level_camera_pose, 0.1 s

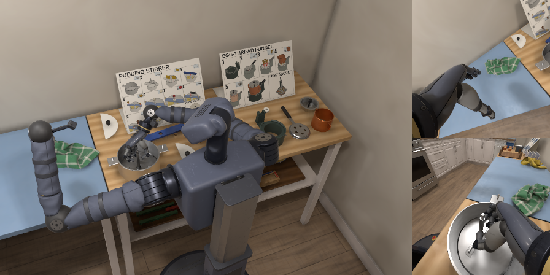R -216 1448 1223, 21 85 -49, -92 0 -40, 18, tips 17 23 106, 17 70 108, 6 43 74, -10 40 65, -22 40 59. L -502 1188 1047, 0 100 0, 45 0 -89, 96, tips 15 12 123, 21 -106 124, 4 -106 125, -13 -107 122, -28 -104 102. Base. Camera 1520, 4 72 69, 100 -6 0
R446862556521585451408500460018t500500500i500500500m500500500r500500500l500500500 L374797512500600500545500411096t500500500i500500500m500500500r500500500l500500500 B500500500

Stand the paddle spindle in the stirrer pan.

R446860556521585451408500460019m500500499r500500501l500500501
